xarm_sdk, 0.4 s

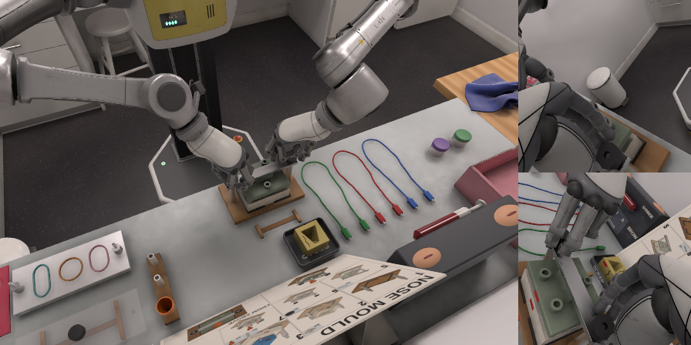R 590 -72 112, -1 1 -100, 78 63 0, 33, tips 15 26 134, 26 75 135, 7 75 135, -11 45 64. L 591 78 114, 0 1 -100, 44 90 1, 33, tips 15 -26 134, 26 -75 136, 7 -75 136, -11 -45 65. Base. Camera 1002 -201 716, -53 26 -81, 42 91 1
right.set_servo_cartesian([589.7, -71.6, 111.8, 180.0, -0.6, 128.8])
right.set_gripper_position(271)
right.move_thumb(14.5, 25.8, 133.9)
right.move_index(26.0, 75.0, 135.3)
right.move_middle(6.8, 75.2, 135.2)
right.move_ring(-10.6, 44.9, 63.8)
left.set_servo_cartesian([590.7, 78.3, 113.8, 179.4, -0.5, 154.2])
left.set_gripper_position(272)
left.move_thumb(14.6, -26.1, 133.5)
left.move_index(26.1, -75.5, 135.5)
left.move_middle(6.9, -75.5, 135.6)
left.move_ring(-10.7, -44.9, 64.6)
base.move(0.0, 0.0, 0.0)

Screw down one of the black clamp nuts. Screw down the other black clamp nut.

right.set_servo_cartesian([593.2, -71.9, 114.2, 179.4, -1.1, 162.6])
right.set_gripper_position(272)
right.move_thumb(14.0, 25.1, 134.1)
right.move_index(26.0, 75.6, 135.3)
right.move_middle(6.8, 75.8, 135.2)
right.move_ring(-10.6, 44.1, 70.8)
left.set_servo_cartesian([591.4, 79.8, 114.6, 180.1, 0.0, 187.3])
left.set_gripper_position(275)
left.move_thumb(14.6, -26.1, 134.5)
left.move_index(26.1, -76.0, 135.5)
left.move_middle(6.9, -75.8, 135.6)
left.move_ring(-10.7, -43.9, 70.6)
base.move(-0.1, -0.1, 0.0)
